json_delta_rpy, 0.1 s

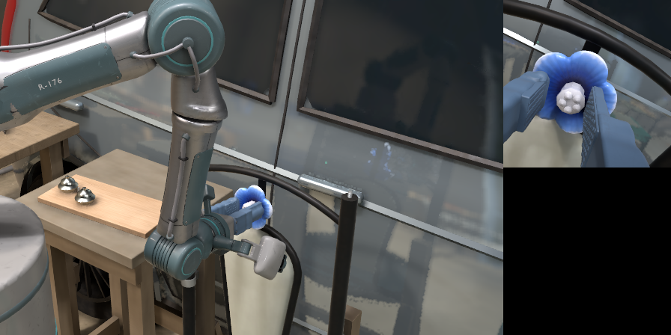R 375 -443 912, 90 -40 -15, -38 -91 14, 38. Base. Camera -802 -616 1623, 88 14 -46, 17 -99 3

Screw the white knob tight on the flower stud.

{"arm": {"position": {"x": 0.9, "y": 1.2, "z": 2.8}, "rotation": {"roll": -10.9, "pitch": 5.2, "yaw": 1.5}}}
